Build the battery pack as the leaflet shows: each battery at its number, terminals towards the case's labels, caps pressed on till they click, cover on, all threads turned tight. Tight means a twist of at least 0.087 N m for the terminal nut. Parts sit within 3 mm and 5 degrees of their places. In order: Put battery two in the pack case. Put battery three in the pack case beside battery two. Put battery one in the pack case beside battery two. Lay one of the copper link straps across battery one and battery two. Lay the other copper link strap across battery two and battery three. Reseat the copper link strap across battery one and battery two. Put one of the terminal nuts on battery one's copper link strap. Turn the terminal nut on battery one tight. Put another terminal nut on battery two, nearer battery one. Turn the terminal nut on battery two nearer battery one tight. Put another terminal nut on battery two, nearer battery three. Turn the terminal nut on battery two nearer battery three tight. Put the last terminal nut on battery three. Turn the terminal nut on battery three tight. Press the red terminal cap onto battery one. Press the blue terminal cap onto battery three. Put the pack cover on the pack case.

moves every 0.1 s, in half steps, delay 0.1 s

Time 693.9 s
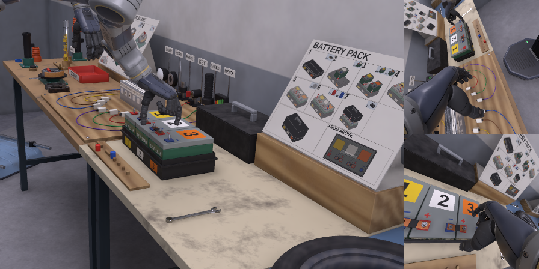C519 R479600558500600500599500514049t515502624i515587622m506544575r490540566l479539560e462513485 L401571656481597518430474566085t515503624i521403625m504403625r488402622l473406607e320532666

R498500498500492500500t501512483i501490487
R498502498500492500500t501510485i502490494
R498502498500490500500t500511490i501491499
R498502500500490500500t501510496i502488500
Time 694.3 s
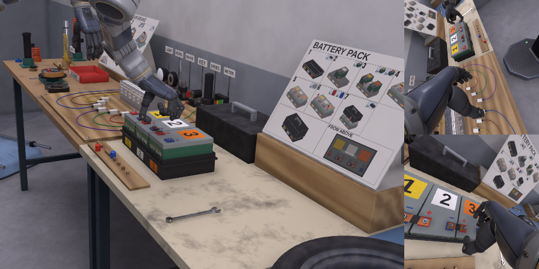C519 R479600558500600500598500520030t516514610i516575608m506544575r490540566l479539560e462512484 L401571657481597518430474566085t515503624i521403625m504403625r488402622l473406607e320532666

R498502500500490500500t501510499i501493500
R500502498500490500500t501510499i500495500
R500500498502492500500i500497500
R498500498502492500500t500506500i500497500
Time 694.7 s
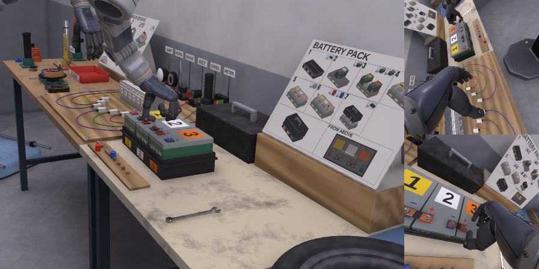C519 R479601558500600499596500528013t517526607i518565608m506543575r490540566l479539560e462511482 L401571657481597518430474566085t515503624i521403625m504403625r488402622l473406607e320532666

R498502500500490500500t500499499i501494498m500500499r500500499l500500499
R498502500500490500500t500498500i500498500m501500500r499500500l500500499
R498502500500490500500t500501500l500499500
R498502498500490498500t501504498i501496498m500500499r500500499l500500499
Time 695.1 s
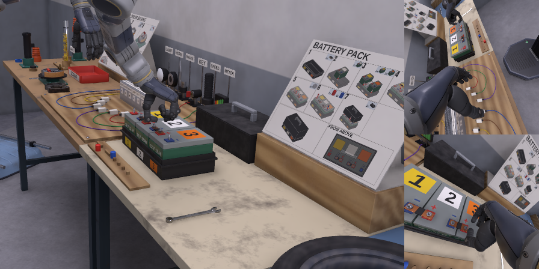C519 R479602558499600500594501535008t517529606i518560608m506543574r490540566l479539559e461510481 L401571657481597518430474566085t515503624i521403625m504403625r488402622l473406607e320532666

R500502498500492498500t501511495i502490494m500500497r500500497l500500498e502490500
R498502498500492500500t500501500i500501500m499500500r500500501l500501500
R498500500500490500500r500500501l500500501
R498502500500490500500m500500502r500500502
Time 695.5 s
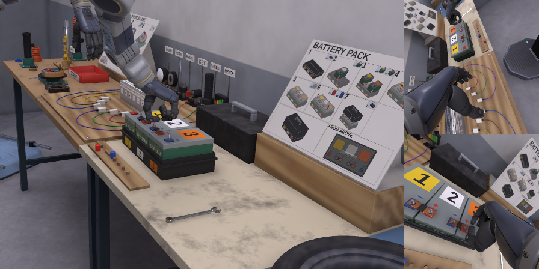C519 R479602558500600500591500541000t518536603i519555604m506543572r490540564l478539558e461509481 L401571656481597518430474566085t515503624i521403625m504403625r488402622l473406607e320532666

R500502498500490500500
R500502498500490500500
R498500498500492500500
R498500500500492500500
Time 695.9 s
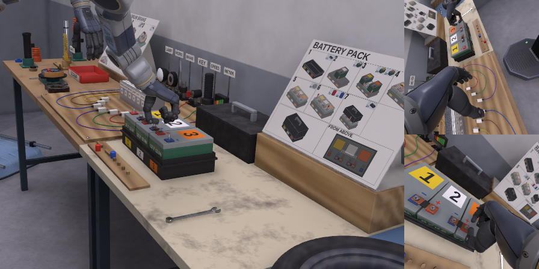C519 R479603558500600500588500548005t517532606i518561608m506543574r490540566l478539559e461508480 L401571657481597518430474566085t515503624i521403625m504403625r488402622l473406607e320532666

R498502500502490500500
R498502500500490500500
R498502498500492500500
R498506500500494500500
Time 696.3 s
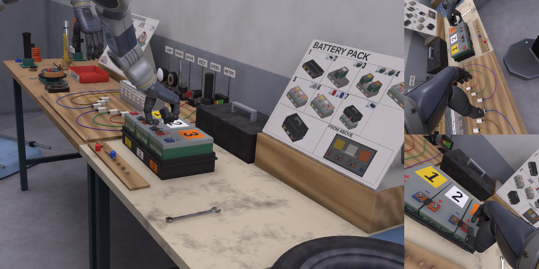C519 R479603558500600500584500554005t517532606i518561608m506543574r490540566l478539559e461507479 L401571657481597518430474566085t515503624i521403625m504403625r488402622l473406607e320532666

R498510500
R498512500
R498512498
R498510498
